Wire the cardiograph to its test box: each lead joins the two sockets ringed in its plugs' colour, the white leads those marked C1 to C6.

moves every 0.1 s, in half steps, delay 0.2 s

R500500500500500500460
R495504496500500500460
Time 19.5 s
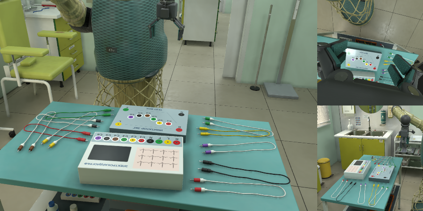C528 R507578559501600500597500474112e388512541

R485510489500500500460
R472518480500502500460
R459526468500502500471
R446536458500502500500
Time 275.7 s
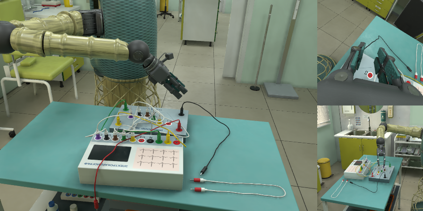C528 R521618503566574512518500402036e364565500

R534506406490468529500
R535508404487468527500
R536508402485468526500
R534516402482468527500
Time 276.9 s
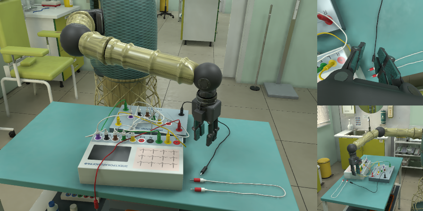C528 R539638448505599509579501439036e430566497

R506530481487490505500
R503516488492494503500
hold
hold
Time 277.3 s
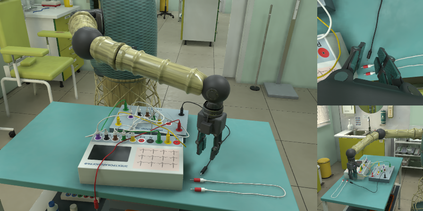C528 R541645443500600501584500446036e436568499

R498500499
hold
hold
R502512501500500500486
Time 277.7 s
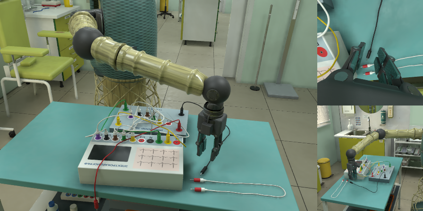C528 R541645443500600500584500446036e436568499

R503526499
R502538496
R502540496
R503538499
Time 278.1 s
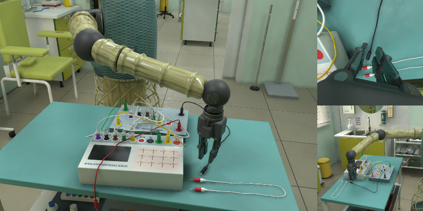C528 R541650443500600500584500446022e437571499

R502534501
R500528500
R500522500
R500512500
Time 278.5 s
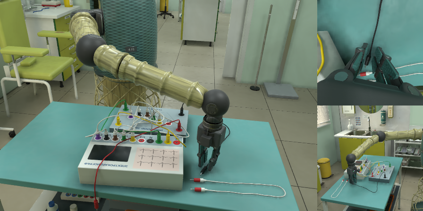C528 R542657443500600501584500446022e438576499

hold
R500504500500500500490
R500504500500500500478
hold
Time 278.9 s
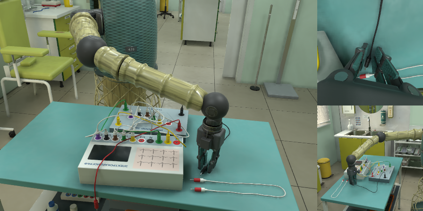C528 R541658442500600500584500446021e438576499

hold
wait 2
R500490500
R500474500
R499458502503506499500
